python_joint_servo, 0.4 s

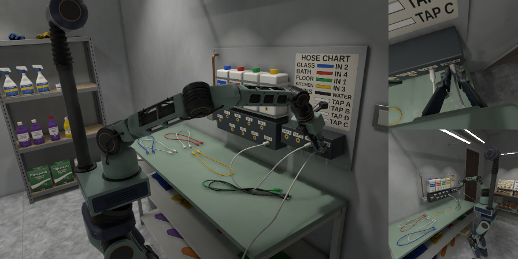R joints 56 63 56 55 -39 47 -17, 736 -361 261, 58 -1 -82, 0 -100 0, 14. Torso joints 399. Base. Camera -195 -960 700, 48 82 -32, 85 -52 -6
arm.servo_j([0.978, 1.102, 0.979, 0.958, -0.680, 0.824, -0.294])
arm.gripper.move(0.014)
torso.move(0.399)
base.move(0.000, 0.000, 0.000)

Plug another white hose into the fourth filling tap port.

arm.servo_j([0.987, 1.094, 0.981, 0.970, -0.678, 0.828, -0.293])
arm.gripper.move(0.000)
